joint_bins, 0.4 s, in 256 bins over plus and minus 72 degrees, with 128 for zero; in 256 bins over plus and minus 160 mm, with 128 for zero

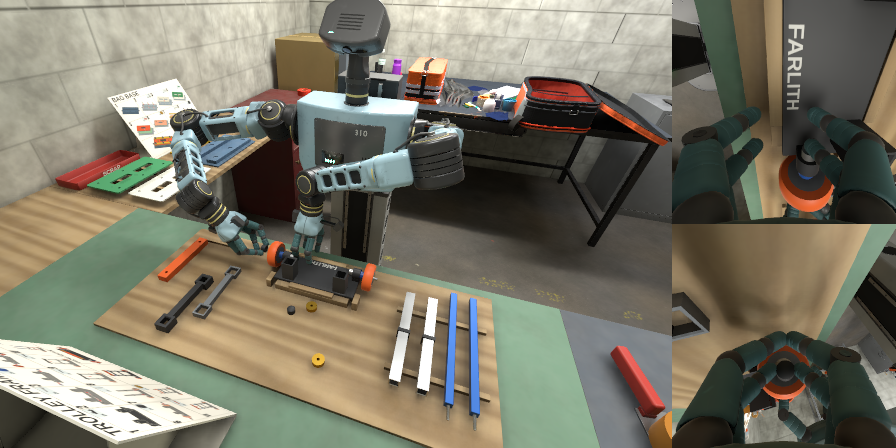R joints 51 80 -70 122 113 -67 -145, 324 -196 55, -22 58 -78, -96 0 27, 0, tips 19 -4 130, 19 9 130, -19 17 131, -19 -15 131. L joints 105 5 -111 118 -92 63 112, 294 -56 58, 8 -7 -99, 100 0 8, 44, tips 19 30 131, 19 -30 131, -19 -30 131, -19 30 131. Torso joints 671. Base. Camera 927 222 652, -78 -24 -58, -31 95 3

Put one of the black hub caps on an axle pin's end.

130 127 125 128 128 129 128 0 128 128 128 128 128 128 128 128 128 128 128 128 128 128 128 128 128 128 128 100 128 128 128 128 128 128 128 128 128 128 128 127 128 128 128 128
